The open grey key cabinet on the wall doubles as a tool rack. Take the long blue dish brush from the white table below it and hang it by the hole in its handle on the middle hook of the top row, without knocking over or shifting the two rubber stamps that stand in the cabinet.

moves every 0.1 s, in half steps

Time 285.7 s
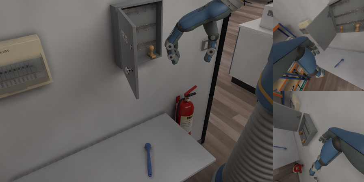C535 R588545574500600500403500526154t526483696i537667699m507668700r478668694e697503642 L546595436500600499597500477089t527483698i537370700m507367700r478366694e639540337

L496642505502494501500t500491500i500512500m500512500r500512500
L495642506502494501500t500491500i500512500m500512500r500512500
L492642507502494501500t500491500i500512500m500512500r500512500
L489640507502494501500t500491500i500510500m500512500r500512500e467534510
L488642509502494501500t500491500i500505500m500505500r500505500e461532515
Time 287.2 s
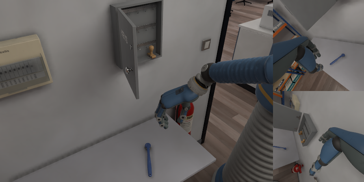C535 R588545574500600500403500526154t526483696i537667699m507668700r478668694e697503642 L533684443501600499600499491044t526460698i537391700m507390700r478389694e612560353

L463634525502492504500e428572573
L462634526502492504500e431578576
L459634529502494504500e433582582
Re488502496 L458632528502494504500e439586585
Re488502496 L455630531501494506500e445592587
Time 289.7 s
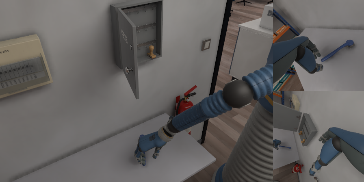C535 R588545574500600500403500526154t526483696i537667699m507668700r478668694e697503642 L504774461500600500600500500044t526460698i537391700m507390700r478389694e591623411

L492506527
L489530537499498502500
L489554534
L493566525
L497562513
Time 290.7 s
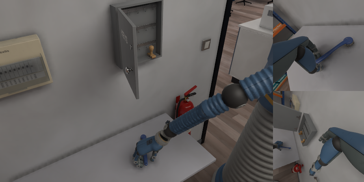C535 R589544574500600500403500526154t526483696i537667699m507668700r478668694e697503642 L500790468500600500600500501045t526461698i537392699m507390700r478389694e600642433

Lt501499500
hold
hold
Lt501497499i501496500
Lt502497499
L510500497500498503500t502496500
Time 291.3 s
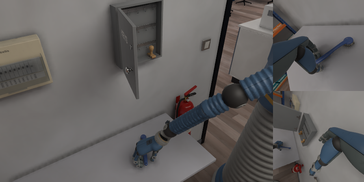C535 R589545574500600500403500526154t526483696i537667699m507668700r478668694e697503642 L500790468500600500600500501046t526462698i537391699m507390700r478389694e600642434

L501486498500496503500t502496500i500496501
L498478499500494503500i500499500m500501499
L496478499t501493498i500504499m500502499
Lt499501500i500501500m500499500
hold
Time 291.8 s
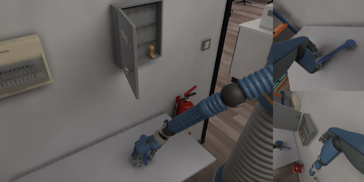C535 R588545574500600500403500526154t526483696i537667699m507668700r478668694e697503642 L498788468499600500600501504041t527458697i537391699m507391699r478389694e599641433

L512490497
hold
hold
hold
R501504498 Le504512501
R503512500e486518499 L510490497e496508492
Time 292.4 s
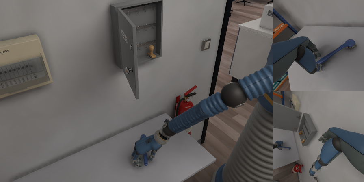C535 R588545574500600500403500526154t526483696i537667699m507668700r478668694e697503642 L498788468499600500600501504044t526460698i537390700m507390699r478389694e599641433

R504524498e486530499 Le485504481
R506532499e486540499 Le478502476
R504538498e487548497 L510492497e475502473
R503540500e485550496 Le477506474
R503540500e485548496 Le480508480
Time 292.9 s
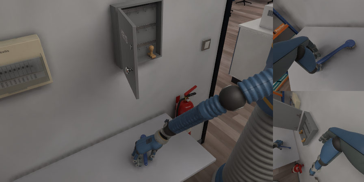C535 R588552574500600500403500526154t526483696i537667699m507668700r478668694e697510642 L498788468498600500600502504044t526460698i537390700m507390699r478389694e594639426

R503534500e487540497 L508496496e487510487
R504524498e487530497 Le491512498
R506512499e488520496
hold
hold
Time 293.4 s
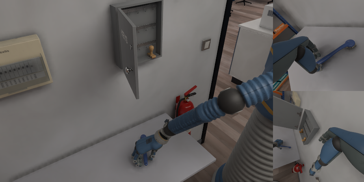C535 R588557574500600500403500526154t526483696i537667699m507668700r478668694e697516642 L498787468499600500600501504044t526460698i537390700m507390699r478389694e592639421

hold
hold
hold
L506498515
L507498531
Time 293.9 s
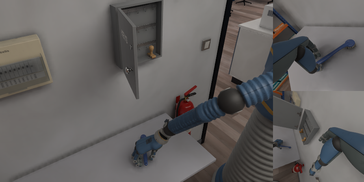C535 R588557574500600500403500526154t526483696i537667699m507668700r478668694e697516642 L499788468499600500600501504044t526460698i537390700m507390699r478389694e592639421

L505498552498500499500
L505500559498500499500
L503504555
L504510544t500496500i500504500m500504500r500504500
L504510524i500505500m500505500r500505500
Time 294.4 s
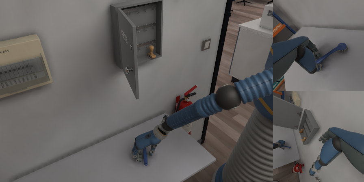C535 R588557575500600500403500526154t526483696i537667699m507668700r478668694e697516642 L499789479501600500600499504042t526459698i537391700m507391699r478390694e593642432

L505506509t500496500i500505500m500505500r500505500
Lt500496500i500505500m500505500r500505500
Li500505500m500505500r500505500
Lt500496500i500505500m500505500r500505500
Lt500495500i500505500m500505500r500505500
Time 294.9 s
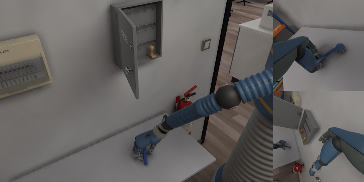C535 R589557574500600500403500526154t526483696i537667699m507668700r478668694e697516642 L499790481500600500600500504029t526455698i537399700m507399700r478399694e594644434

Lt501495500i500505500m500505500r500505500
Lt501494500i500505500m500505500r500505500
Lt501493500i500505500m500505500r500505500
Lt501492499i500506500m500505500r500505500
Lt501491498i500503499m500501499r500505500
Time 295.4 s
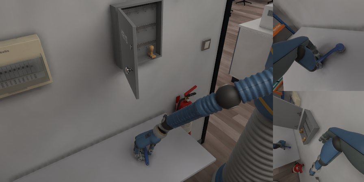C535 R589557575500600500403500526154t526483696i537667699m507668700r478668694e697516642 L499790481501600500600499504020t526452699i537406700m507406700r478407694e594643434

Lt502479494i499509496m500504497
Lt504467489i499515494m500507496
Lt504465488i499518493m500510496r500505498
Lt504466488i499519493
Lm501510496
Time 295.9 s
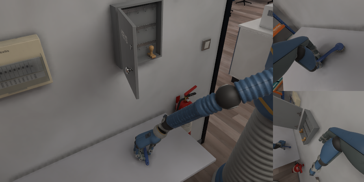C535 R589557575500600500403500526154t526483696i537667699m507668700r478668694e697516642 L499790481501600500600499504017t526449698i537406700m507406699r478411693e594644434

L504496495
L504484495
L505466496
L507444498
L510422500500504500500
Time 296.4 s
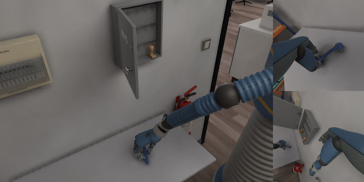C535 R588557575500600500403500526154t526483696i537667699m507668700r478668694e697516642 L498787481499600500600501504017t526449698i536406700m507406699r478412693e592640431

L513406503500510497500e470426457
L515388504500520497500e468410447
L519372508498530496500e468396440
L523364513495540496500e472384445
L528364516491546495500e476380459
